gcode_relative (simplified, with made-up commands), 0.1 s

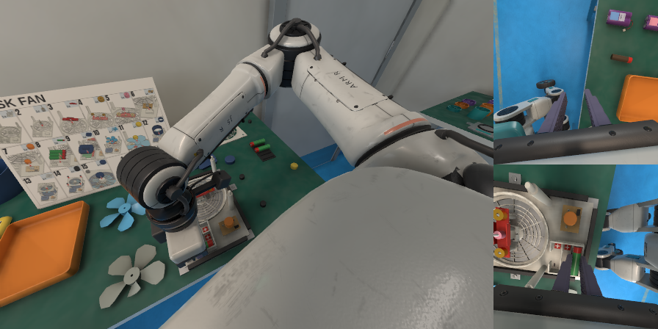R 300 -57 31, 0 0 -100, -96 27 0, 17. L 316 327 135, -1 0 -100, 100 1 0, 40. Base. Head -42 46. Camera 130 -54 444, 52 -46 -72, -67 -74 0

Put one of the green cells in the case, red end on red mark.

T1 G91 G1 X0.0 Y0.0 Z0.0 A0.0 B0.0 C0.0 S32.1
